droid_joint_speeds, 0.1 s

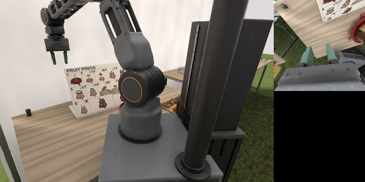R joints 41 21 90 0 70 28, 418 -308 341, -1 0 -100, -93 -37 1, 38. Torso joints 519. Base. Camera 119 448 500, -9 -92 -38, -100 8 3

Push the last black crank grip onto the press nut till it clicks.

[-0.12, 0.26, -0.07, -0.15, -0.40, -0.08, 0.53, 0.000, 0.000, 0.000, 0.00]
